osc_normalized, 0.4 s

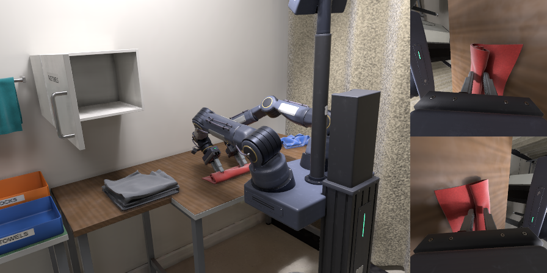R 494 -84 36, -69 -2 -72, -72 -2 69, 22. L 489 77 38, -70 -2 -71, 71 2 -70, 22. Base. Camera -707 957 665, 80 -53 -28, -57 -82 -6

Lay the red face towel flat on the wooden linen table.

[0.024, 0.000, 0.161, 0.014, -0.358, 0.003, 0.34, 0.025, -0.001, 0.157, 0.016, -0.359, -0.011, 0.34, 0.000, 0.000, 0.000]
